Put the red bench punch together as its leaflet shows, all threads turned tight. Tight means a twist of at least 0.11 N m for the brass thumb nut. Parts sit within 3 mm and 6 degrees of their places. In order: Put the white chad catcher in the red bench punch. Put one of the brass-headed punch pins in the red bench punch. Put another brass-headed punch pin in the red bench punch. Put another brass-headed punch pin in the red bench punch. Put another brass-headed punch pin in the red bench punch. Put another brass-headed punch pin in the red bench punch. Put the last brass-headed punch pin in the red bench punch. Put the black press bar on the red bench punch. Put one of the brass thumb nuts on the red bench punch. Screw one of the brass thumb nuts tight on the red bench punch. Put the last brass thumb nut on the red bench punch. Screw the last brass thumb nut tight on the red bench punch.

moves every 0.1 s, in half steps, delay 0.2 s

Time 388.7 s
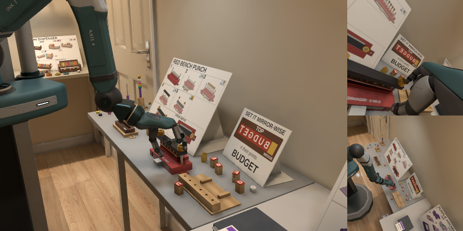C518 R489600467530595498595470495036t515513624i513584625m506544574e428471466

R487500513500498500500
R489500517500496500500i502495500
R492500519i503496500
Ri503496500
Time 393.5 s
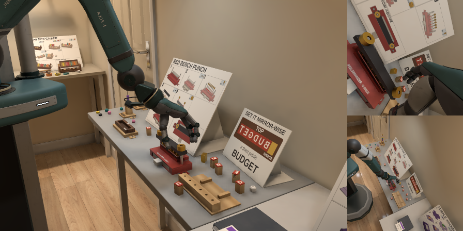C518 R496595470520591464587500550067t515506624i524588626m506588625e423466470

R500506500t500510500i500488500m500488500
Rt500499500i500499500m500499500
Rt501508499i499495499m500496499
Rt500503500i500494500m500495500
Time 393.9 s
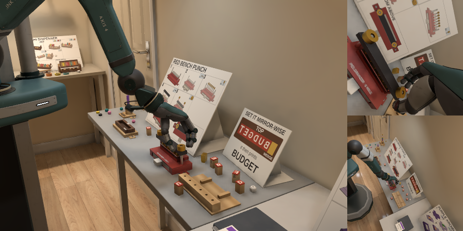C518 R496597470520591464587500550038t515520624i524574626m506573625e425468470

Ri500495500m500495500
Rt500503500i500496500m500495500
Rt500504500i500495500m500495500
Rt500504500m500495500
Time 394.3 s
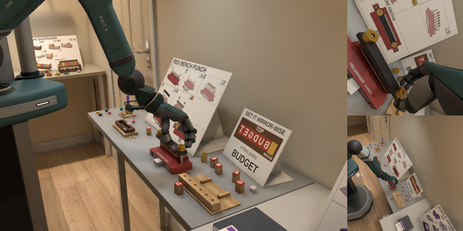C518 R496597470520591464587500550031t515523624i524569625m506569625e425468470

Rt500504500i500495500m500495500
Rt500504500i500495500m500495500
Rt500504500i500495500m500495500
Rt500502499i500498499m500499499
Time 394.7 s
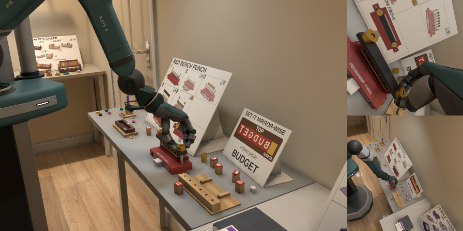C518 R496597470520591464587500550022t515527624i524564626m506564625e425468470

Rt501512497i499494498m500495498
Rt502522492i498490496m499490495
Rt502526490i498487495m499487494
hold
Rt503525491i498487496
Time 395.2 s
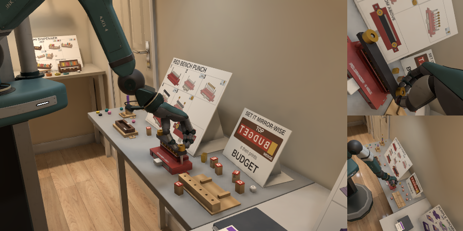C518 R496597470520591464587500550018t515530624i524563625m507562625e425468470

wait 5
R499500497
hold
hold
R499498497503504502500
R502498497508508503500
R502498497512516503500
R503498495517522507500
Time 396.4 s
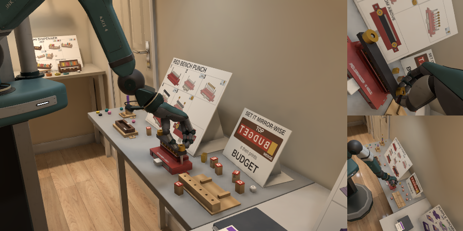C518 R496597470520592465587500549016t515530624i524562625m506562625e425468470

R503498495519526508500
R502498494519526508500
R502498494520528506500t506526490
R503498492520528506500
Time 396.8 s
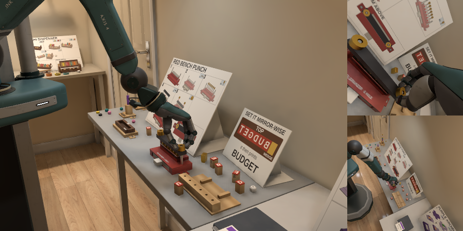C518 R496597470511596473593499537016t514530624i524561625m506562625e424468470

R503498492521530504500
R500498493521530504500
R500498493521530502500
R502498494521528502500t508526490i497487495
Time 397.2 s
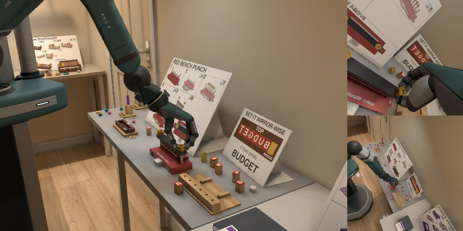C518 R496597470503599486598499518016t513530624i524561625m506562624e424468469

R499498494519528501500
R499500494520530499500t510526490
R500500493521530497500
R498500492521530497500
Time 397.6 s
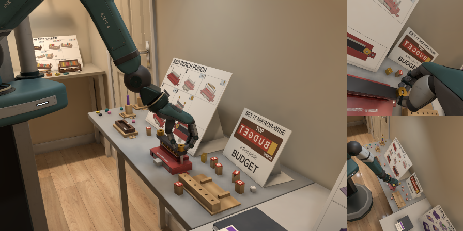C518 R496597469500600500600500497016t511531624i524561625m506562624e424468468

R497500493519528496500
R497500493521528494500t511526490i497487495m499487495
R497500493522528493500
R497502493522528493500
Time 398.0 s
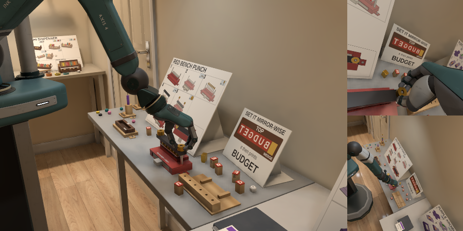C518 R496597469504599514597499477015t512531624i524561625m506562624e424468467

R497502493522528493500
R496502495521528490500
R496502495521526490500
R496502495518524491500
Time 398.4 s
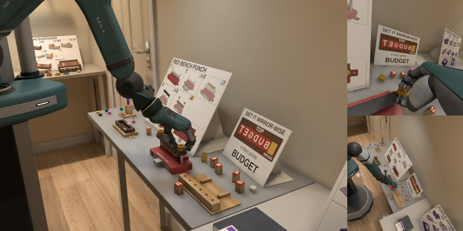C518 R496597469513595527591499458016t513531624i524561625m506562625e425468466

R496502495514518493500t513526490
R498502496511512495500
R499502497507508497500
Rt514526490i497485494
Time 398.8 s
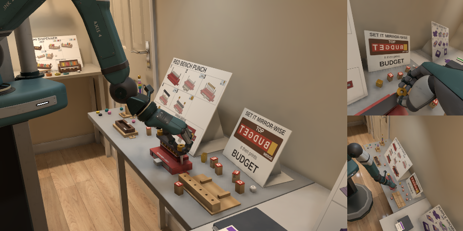C518 R496597469524590536583499445016t512531623i524562625m506562625e426469465

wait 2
Rt508513496i498492497m500494497
Rt499500500i500499500m500499500
Rt500498500i500502500m500502500
Rt500496500i500504500m500505500
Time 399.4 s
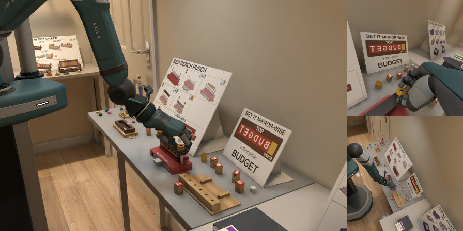C518 R495597469527589538582500442016t512531624i524562625m506562625e426470465

R500502500t502494500i500508500m500508500
Rt504493500m500508500
Rt504494501i500504500m501504501
Rt503497501
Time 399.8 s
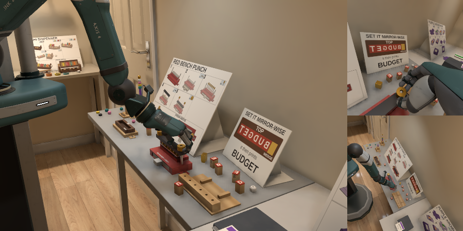C518 R496597469527589538581500442024t511527624i524566626m506566625e426470465

R500500500497498501500t501501501
R500498500493494503500t500502500
R502498501489488505500
R503498502486482507500t500502500
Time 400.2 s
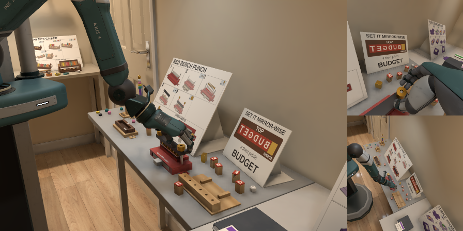C518 R496598469526589537582500443034t515522625i524570626m507570626e426470465

R503498502482478509500t500501500
R503498502481476511500
R503498502479474510500
R502498504479472510500
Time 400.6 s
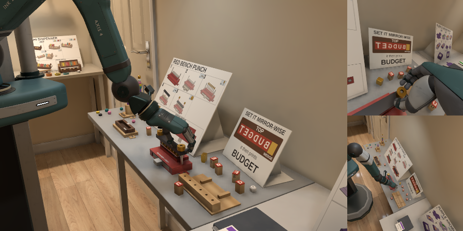C518 R496598469518593531588499452031t515524624i524570626m507570626e425469465

R502498504480472508500
R502498504479472506500
R501500503479472506500
R502498504481472504500
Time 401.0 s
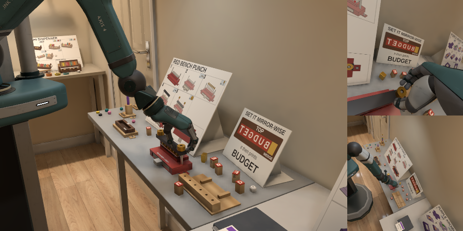C518 R496597469507598519595499470031t515524624i524570626m507570626e425468466

R502498504481472504500
R499500504479472503500
R499500504480472501500
R499500504481472499500
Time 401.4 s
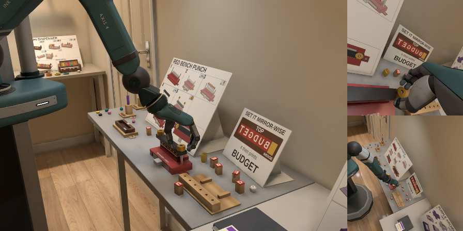C518 R496597469501600505599499490031t515524624i524570626m507570626e424468467

R499500504479472498500
R498500503479472498500
R498500503481472497500
R499500504479472496500
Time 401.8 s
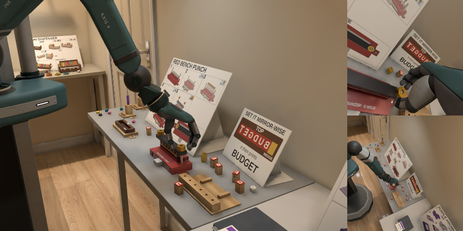C518 R496597469502600491599499511031t515524624i524570626m507570626e424468468

R498500503480472494500
R497502505480472494500
R498500503481474492500
R498502503481476492500
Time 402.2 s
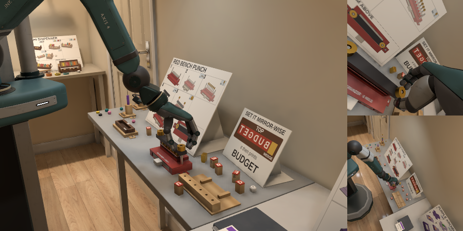C518 R496597469508597477595499530031t515524624i524570626m507570626e424468469

R496502502483480493500
R496502502489486495500
R499500502492492497500
hold
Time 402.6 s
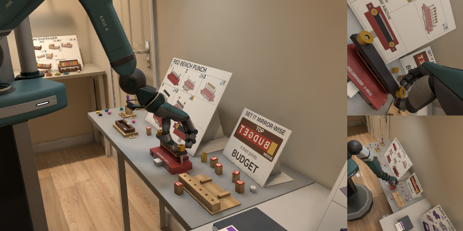C518 R496597470518592466589500546031t515524624i524570626m507570626e425468470

hold
hold
Rt500505500i500494500m500494500
hold
Rt500505500i500494500m500494500
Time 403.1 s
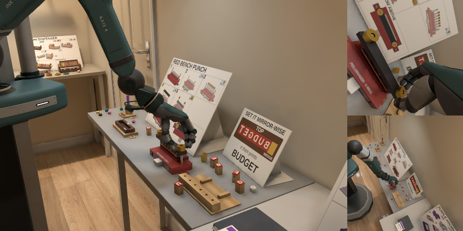C518 R496597470520591464587500550031t515524624i524570626m507570626e425468470

Rt500505500i500494500m500494500
Rt500499500i499498500m500494500
Rt500505499i499496499m500497499
R498500499500500500500t501517495i498492497m499493496
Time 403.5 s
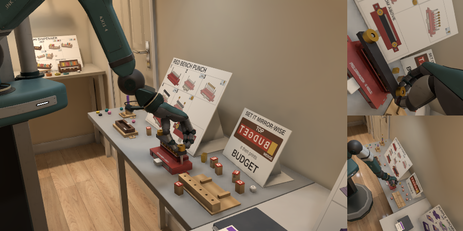C518 R496597470520591464587500550021t515528625i524564626m507564626e425468470

R498500499t503528489i498487495m499488493
Rt503529488i498485495m499486493
Rt503529488i498484494m499486493
R500498500502502501500t503528489
R500498500506506502500
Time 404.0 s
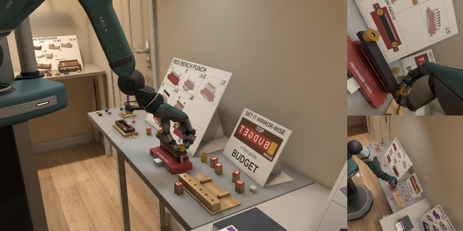C518 R496598470520591464587500550016t515531624i524563625m506562625e425468470

R501498498509512504500m500487494
R502496497514518507500
R502496497519522508500
R502496497520526506500
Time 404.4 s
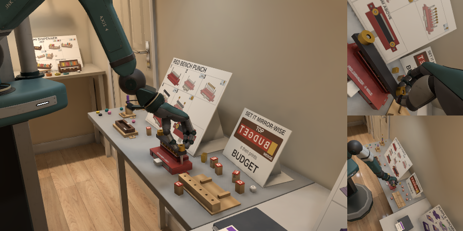C518 R496598470516593468590500544016t514531624i525562625m506561625e425468470

R503498495522528507500
R503498495522528507500
R502496497521528504500t506529488i496486495
R501498496519528503500
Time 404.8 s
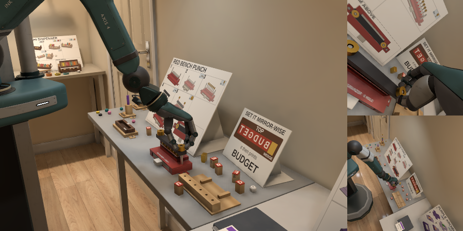C518 R496598470506598480596500527015t513531624i525561625m506561625e424468469

R502498494521530502500
R502498494521530502500t510529488
R500498493521530502500
R500498493520530499500
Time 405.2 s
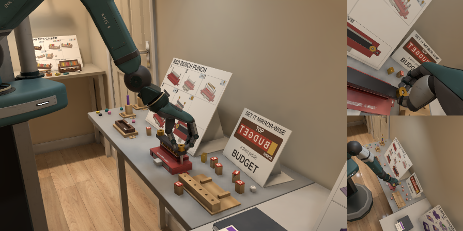C518 R496598470501600493600499507015t509531624i524560625m506562625e424468468

R498498492520530499500t514529488m499486494
R498498492518528498500
R499498494516524498500
R498500496511518498500t516528488i497486494
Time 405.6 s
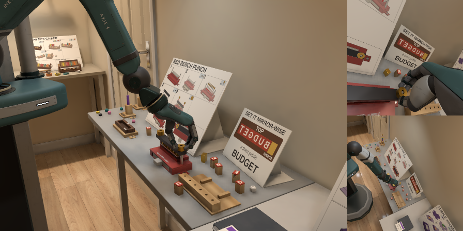C518 R496597469501600508599500486014t508532623i524561625m506562625e424468467

R499500497507510500500
hold
Rt517527488i497484494
hold
